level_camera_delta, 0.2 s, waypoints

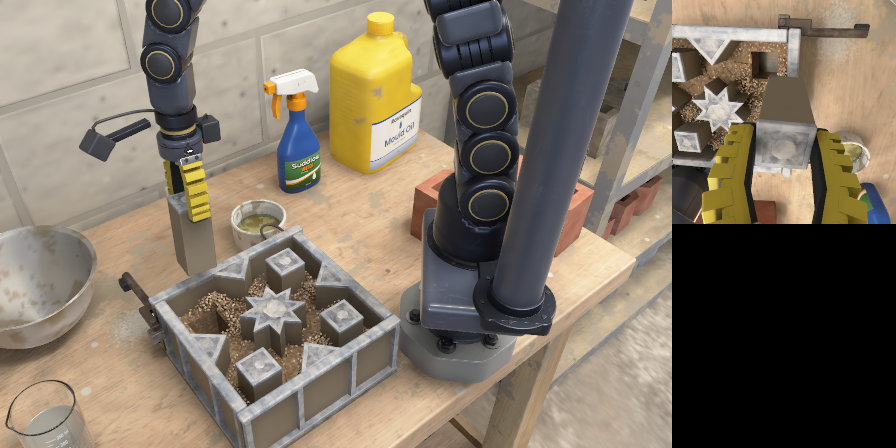R -176 469 595, -1 99 -11, -56 9 82, 37. Camera 703, 0 65 76, 100 0 0

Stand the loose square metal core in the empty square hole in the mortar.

R507501471496494501465
